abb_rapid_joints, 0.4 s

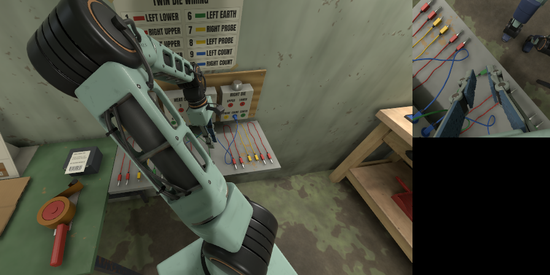R joints -32 39 -60 114 23 54 99, 393 -165 196, -21 -19 -96, -67 74 0, 23. Torso joints 415. Camera -12 96 749, 58 -34 -74, -50 -87 0
MoveAbsJ [-32.0,39.4,-60.1,114.1,22.9,53.7,98.8], vmax, fine, tool0;
g_MoveTo 22.9;
Set_torso [414.7];

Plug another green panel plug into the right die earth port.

MoveAbsJ [-23.1,52.2,-57.9,107.6,38.5,62.7,123.9], vmax, fine, tool0;
